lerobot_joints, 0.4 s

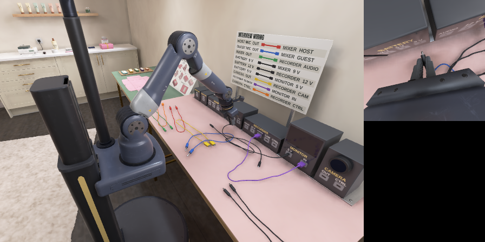R joints -2 46 85 -1 26 3, 625 22 878, 40 1 -92, 1 -100 -1, 10. Torso joints 495. Base. Camera -42 -670 1429, 38 77 -51, 89 -45 -1
{"j1.pos": -2.4, "j2.pos": 45.8, "j3.pos": 84.8, "j4.pos": -0.8, "j5.pos": 25.8, "j6.pos": 2.8, "grip.pos": 9, "t1.pos": 494.6, "forward.pos": 0.0, "left.pos": 0.0, "turn_left.pos": 0.0}

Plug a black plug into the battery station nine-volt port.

{"j1.pos": -2.2, "j2.pos": 46.5, "j3.pos": 83.5, "j4.pos": -0.6, "j5.pos": 26.4, "j6.pos": 2.3, "grip.pos": 0, "t1.pos": 494.5, "forward.pos": 0.0, "left.pos": 0.0, "turn_left.pos": 0.0}
